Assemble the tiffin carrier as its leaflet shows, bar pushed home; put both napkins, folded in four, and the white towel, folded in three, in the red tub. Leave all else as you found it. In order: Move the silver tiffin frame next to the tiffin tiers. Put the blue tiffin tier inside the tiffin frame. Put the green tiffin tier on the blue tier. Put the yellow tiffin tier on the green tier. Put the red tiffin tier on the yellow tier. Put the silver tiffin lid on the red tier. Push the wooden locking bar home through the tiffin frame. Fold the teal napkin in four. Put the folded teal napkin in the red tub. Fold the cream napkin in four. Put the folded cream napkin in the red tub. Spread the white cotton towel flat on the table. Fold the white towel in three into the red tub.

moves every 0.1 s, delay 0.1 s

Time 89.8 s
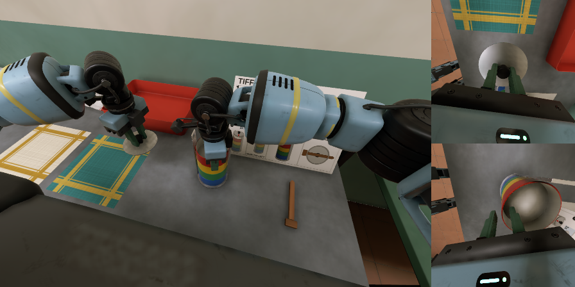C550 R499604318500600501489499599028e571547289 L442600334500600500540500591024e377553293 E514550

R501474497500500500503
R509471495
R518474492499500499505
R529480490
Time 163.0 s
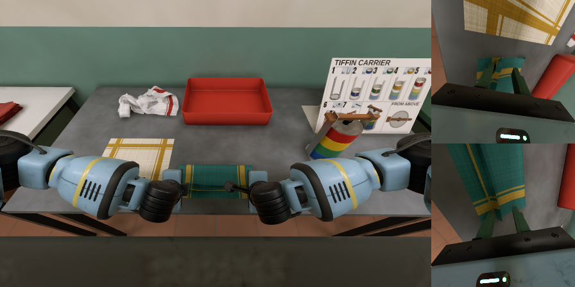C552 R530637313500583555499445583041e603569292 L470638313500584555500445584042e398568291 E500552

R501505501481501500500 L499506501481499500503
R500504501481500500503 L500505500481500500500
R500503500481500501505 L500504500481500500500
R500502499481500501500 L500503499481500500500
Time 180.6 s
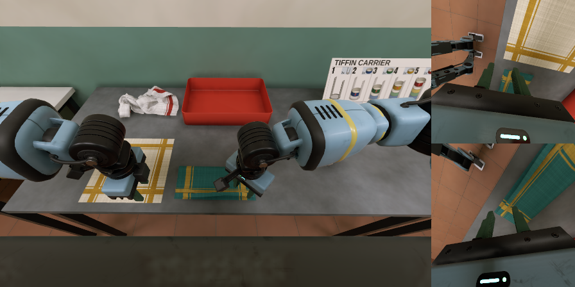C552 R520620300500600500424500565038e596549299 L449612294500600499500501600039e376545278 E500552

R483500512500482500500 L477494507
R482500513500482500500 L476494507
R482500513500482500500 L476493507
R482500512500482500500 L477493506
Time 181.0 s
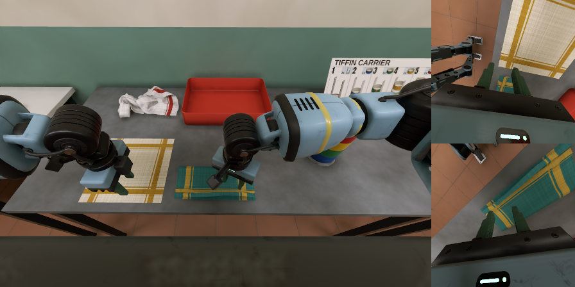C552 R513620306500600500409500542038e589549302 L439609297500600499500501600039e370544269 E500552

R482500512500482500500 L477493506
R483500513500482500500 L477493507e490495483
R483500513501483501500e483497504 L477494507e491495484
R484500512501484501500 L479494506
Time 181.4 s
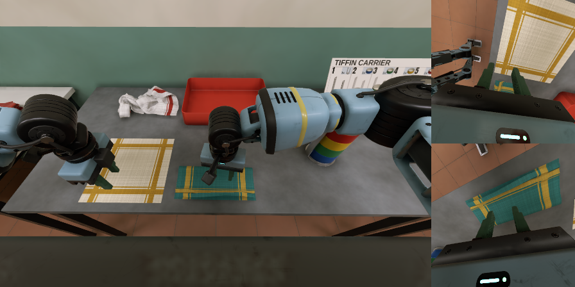C552 R505620311500600500401500516038e580549304 L429606300500600500500500600039e365543261 E500552

R488500509500488500500 L484495504
R493500505500493500500 L490497503
R497500503500497500500
R499500501
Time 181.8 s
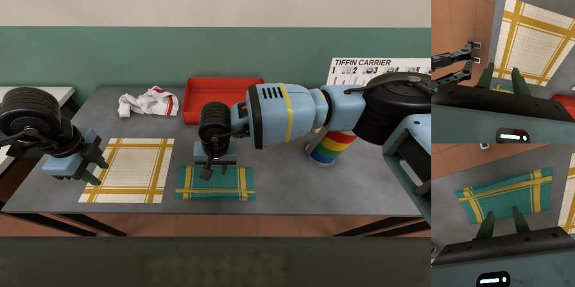C552 R500620314500600500400500501038e575548305 L423604302500600500500500600039e362542256 E500552

L500500500
hold
R500501500500500500503
R500504500
R500508500500500500503
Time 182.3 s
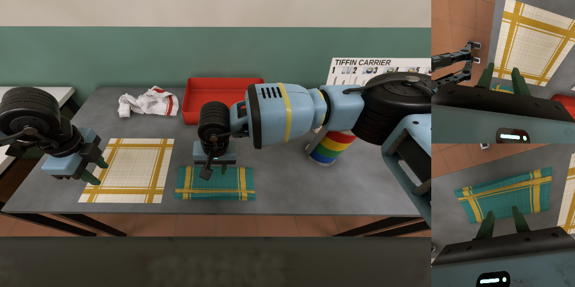C552 R500620314500600500400500500041e575548305 L423604302499600500500500600039e362542256 E500552

R499514501
R499520502500499500503
R499525501
R499525501500500500503
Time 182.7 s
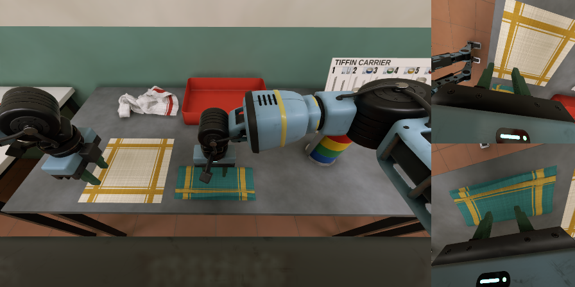C552 R500626315500600500400500500047e574552305 L423604302499600500500500600039e362542256 E500552

R499525501
R499522502
R499517501501499501500
R500511500
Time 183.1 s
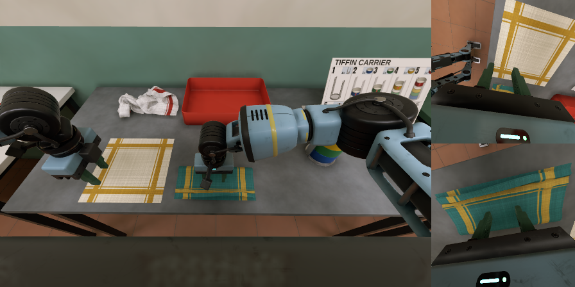C552 R499636315500600500400500500050e572558304 L423604302499600500500500600039e362542256 E500552

R500509500500500500500
R500507500
R500505500
R500504500
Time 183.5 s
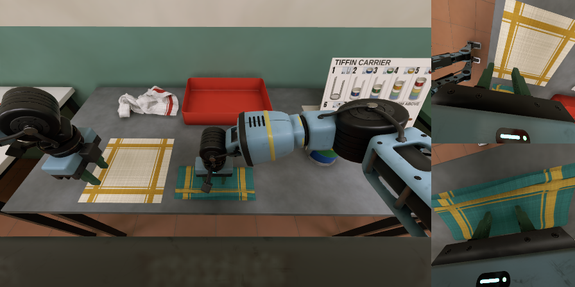C552 R499641315500600500400500499050e571560304 L423604302499600500500500600039e362542256 E500552

hold
hold
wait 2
R501502500500500500494
hold
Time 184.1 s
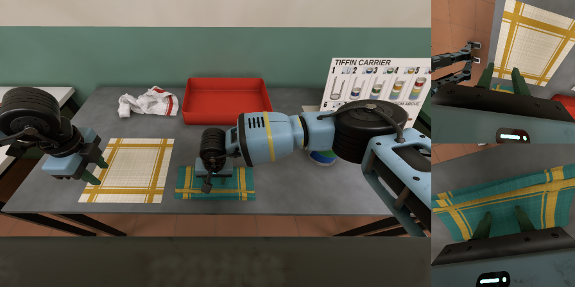C552 R499641316500600500400500499050e571561304 L423604302499600500500500600039e362542256 E500552

hold
R500502500
R500502500500500500497
hold
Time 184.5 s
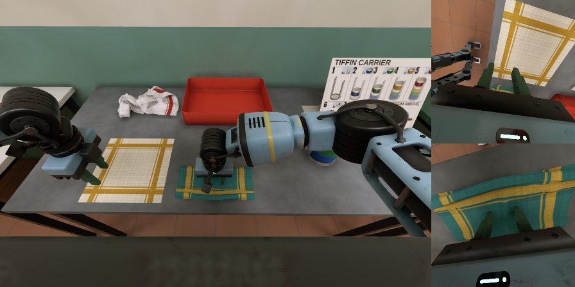C552 R499641316500600500400500499041e571561304 L423604302499600500500500600039e362542256 E500552

R501502500500500500495
hold
R500502500500500500496
hold
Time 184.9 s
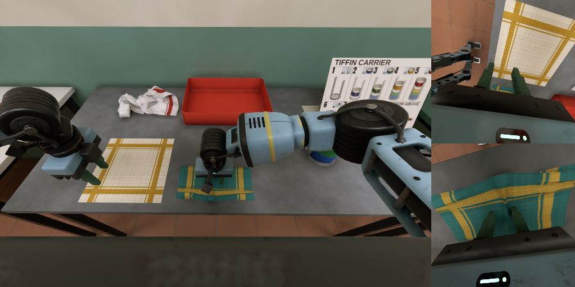C552 R499641316499600500400500499033e571561304 L423604302499600500500500600039e362542256 E500552

R500502500500500500496
hold
R501502499500500500496
hold
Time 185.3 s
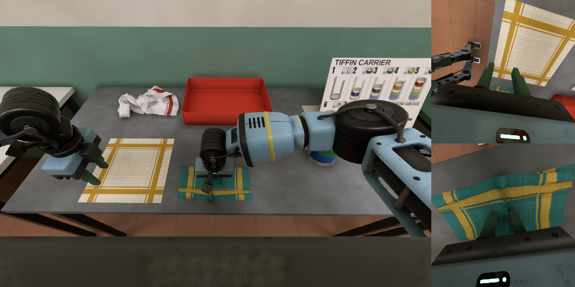C552 R499641316499600501400499499025e571561304 L423604302499600500500500600039e362542256 E500552

R500502500
R500502500499500500496
hold
hold
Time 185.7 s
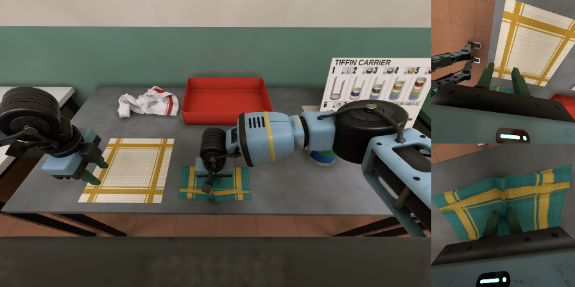C552 R499641316499600500400499499021e571561304 L423604302499600500500500600039e362542256 E500552

R501502500500500500496
hold
hold
R500502500500501499496
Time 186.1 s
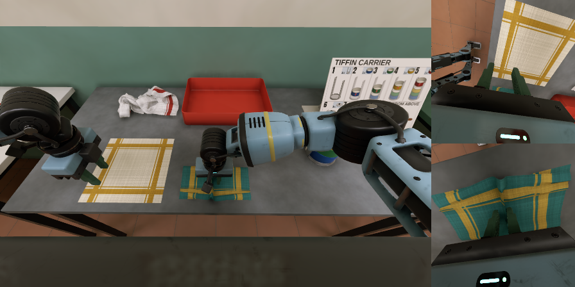C552 R499641316499600500400499499017e571561304 L423604302499600500500500600039e362542256 E500552

hold
R500502500500500500500
hold
R501502499500500500493
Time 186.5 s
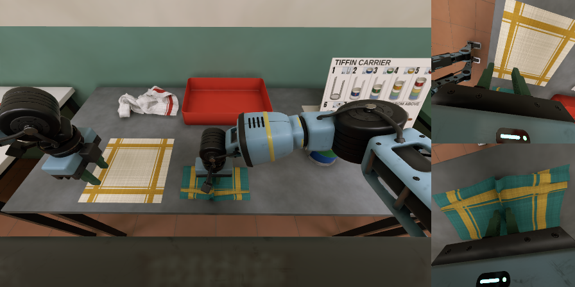C552 R499641316500600500400500499013e571561304 L423604302499600500500500600039e362542256 E500552

R501502499500500500493
R501502500500500500495
hold
hold
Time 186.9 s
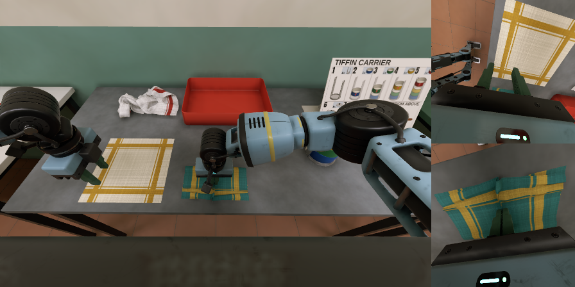C552 R499641316500600500400500499002e571561304 L423604302499600500500500600039e362542256 E500552

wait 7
R500499500
R500495500
R500488500
R500482500
R500479500
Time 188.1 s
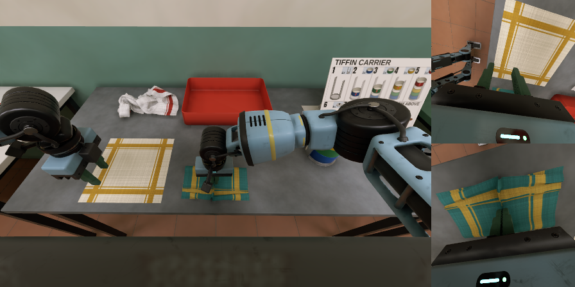C552 R499639315500600500400500499002e572559304 L423604302499600500500500600039e362542255 E500552

R500479500
R500479500
R500479500
R500478500
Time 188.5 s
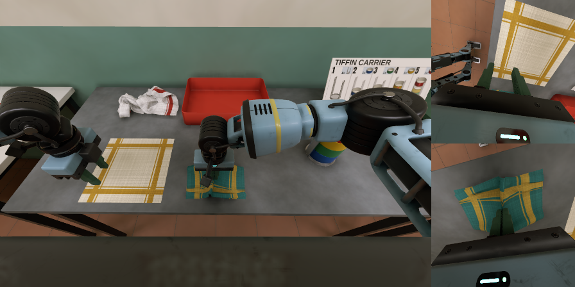C552 R499630315500600500400500499002e573554304 L423604302499600500500500600039e362542256 E500552

R500478500
R500479500
R500479500
R500479501e500485500
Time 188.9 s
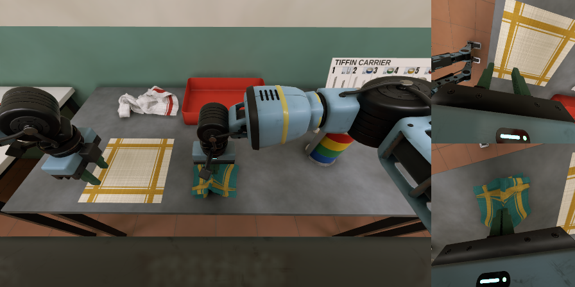C552 R499619315500600500400500499002e574548305 L423604302499600500500500600039e362542256 E500552

R500479502
R500479503
R500479504
R500475507
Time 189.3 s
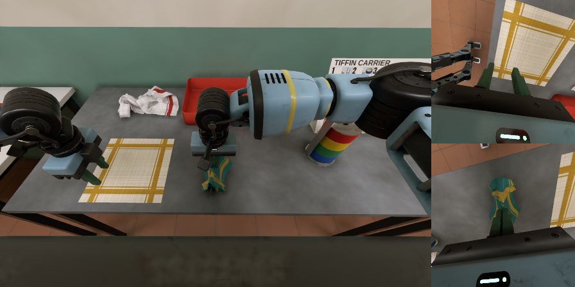C552 R499611316500600500400500499002e575544305 L423605302499600500500500600039e362542256 E500552

R500472510
R500470513
R500472515
R500473515
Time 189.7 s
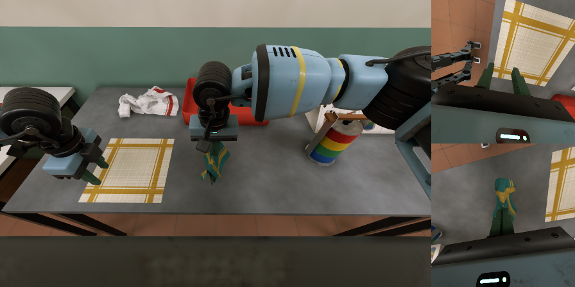C552 R499599320499600500400499499002e575538305 L423605302499600500500500600039e362542256 E500552

R500475514
R500481511
R500489507
R500495503
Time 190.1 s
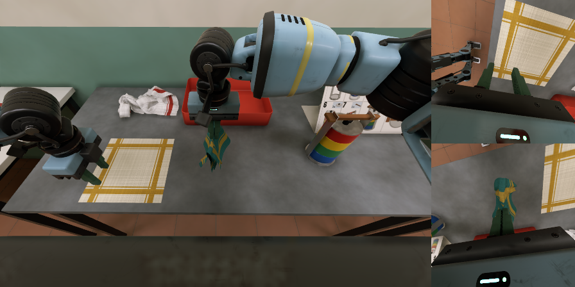C552 R499588326499600500400499499002e573533304 L423605302499600500500500600039e362542256 E500552

R500498501
hold
hold
hold
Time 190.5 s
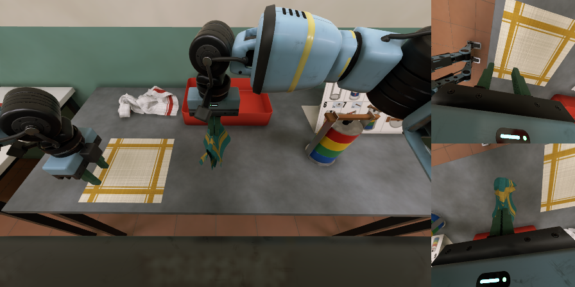C552 R499587327499600500400499499002e573533304 L423605302499600500500500600039e362542256 E500552

hold
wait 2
B501501500
B504504500
B507509500
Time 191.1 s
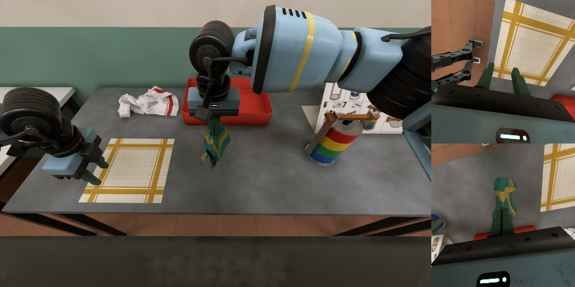C552 R499587327499600500400499499002e573533304 L423605302499600500500500600039e362542256 E500552

B511514500
B515518499
B518521499
B521525499
